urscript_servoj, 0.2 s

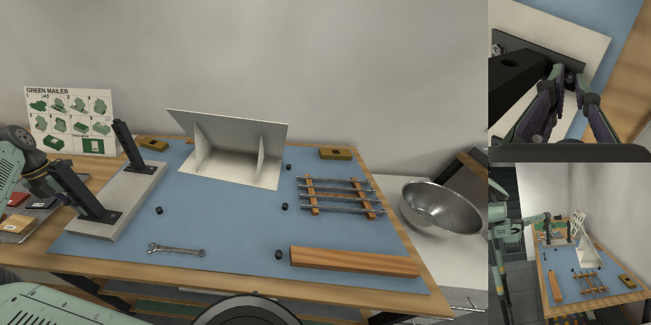R joints -86 98 92 56 74 99 19, 569 522 67, -3 -17 -98, -18 97 -17, 13. Torso joints 600. Base. Camera 240 3 557, 75 3 -66, 3 -100 0
servoj([-1.5092, 1.7107, 1.6060, 0.9818, 1.2956, 1.7313, 0.3354])
rq_move(227)
set_torso([0.600])
set_base([0.000, 0.000, 0.0000])

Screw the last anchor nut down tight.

servoj([-1.5125, 1.6931, 1.5759, 0.9866, 1.3185, 1.7468, 0.8086])
rq_move(231)
